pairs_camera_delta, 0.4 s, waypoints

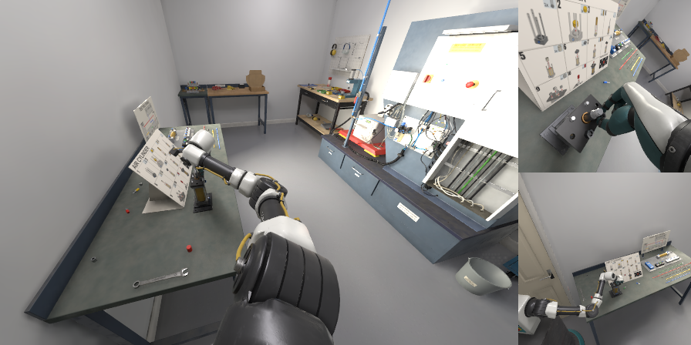R -273 -4 813, -2 81 58, -47 -52 71, 1, tips 14 34 124, 18 56 126, 7 45 69, -10 42 61, -21 40 56. Base. Head -74 35. Camera 1510, 1 -82 -58

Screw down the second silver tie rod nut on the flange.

position x=+0 y=+0 z=+0 rotation rx=+0.0 ry=+0.1 rz=+0.0 grip=+6 thumb thumb_x=+5 thumb_y=-4 thumb_z=+0 index index_x=-2 index_y=+6 index_z=+0 middle middle_x=+0 middle_y=+0 middle_z=-1 ring ring_x=+0 ring_y=+0 ring_z=+1 little little_x=+0 little_y=+0 little_z=+0 | base forward=+0 left=+0 turn_left=+0.0 | head pan=+0.1 tilt=+0.0
